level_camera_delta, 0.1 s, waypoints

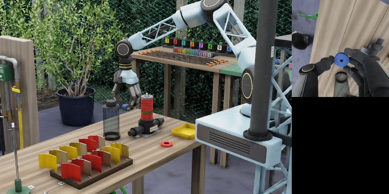R -94 635 2029, 1 100 -1, 91 -1 -41, 40, tips 0 -29 176, 30 19 177, 0 34 179, -30 21 176. Camera 745, 0 28 96, 100 0 0

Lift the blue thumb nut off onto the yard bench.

R501531500501494500486t500510497i500499500m500484496r500499500
